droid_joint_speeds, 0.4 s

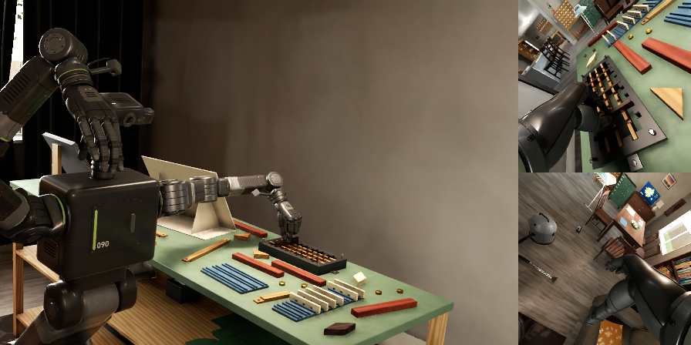R joints 136 44 -69 80 -91 115 -144, 420 -272 1363, 0 0 -100, 100 0 0, 96, tips 15 -12 123, 21 106 124, 4 106 125, -13 107 122, -28 104 102. L joints 107 124 -93 49 120 -84 -82, 42 780 917, 7 0 -100, -99 9 -7, 0, tips 15 -38 125, 16 -56 126, 6 -44 70, -10 -41 62, -22 -40 56. Torso joints 264. Base. Camera 1371 -877 1572, -66 73 -19, 73 68 7

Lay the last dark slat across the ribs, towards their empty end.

[0.00, 0.00, 0.00, 0.00, 0.00, 0.00, 0.00, 0.00, 0.000, 0.000, 0.000, 0.000, 0.000, 0.000, 0.000, 0.000, 0.000, 0.000, 0.000, 0.000, 0.000, 0.000, 0.000, 0.02, -0.01, -0.02, -0.02, 0.00, 0.00, -0.02, 1.00, 0.000, 0.000, 0.000, 0.000, 0.000, 0.000, 0.000, 0.000, 0.000, 0.000, 0.000, 0.000, 0.000, 0.000, 0.000, 0.000, 0.000, 0.000, 0.000]
